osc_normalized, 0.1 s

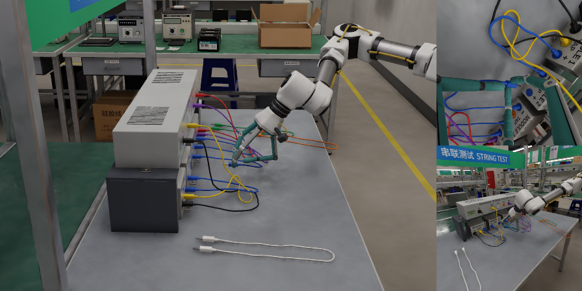R 740 -140 842, 57 -1 -82, 82 0 57, 12, tips 0 -16 168, 10 3 197, -10 3 196. Base. Camera 736 1152 1460, 4 -92 -40, -100 -4 0

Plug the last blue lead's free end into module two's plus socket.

[0.123, -0.019, -0.006, -0.001, 0.010, 0.002, 1.00, 0.000, 0.000, 0.000, 0.000, 0.000, 0.000, 0.000, 0.000, 0.000, 0.000, 0.000, 0.000]
